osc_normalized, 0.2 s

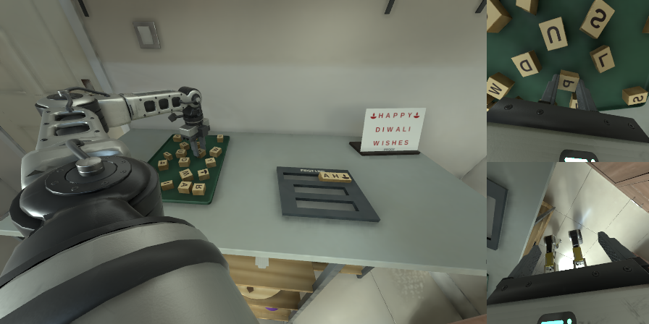R 387 -116 184, 0 0 -100, 0 -100 0, 110. L 294 612 31, 0 0 -100, 90 43 0, 33. Base. Head 52 37. Camera 93 68 393, 49 63 -61, 79 -62 0

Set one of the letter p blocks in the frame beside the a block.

[0.000, 0.000, 0.000, 0.000, 0.000, 0.000, -1.00, 0.000, 0.000, 0.077, 0.000, 0.000, 0.000, 0.63, 0.000, 0.000, 0.000, 0.000, 0.000]
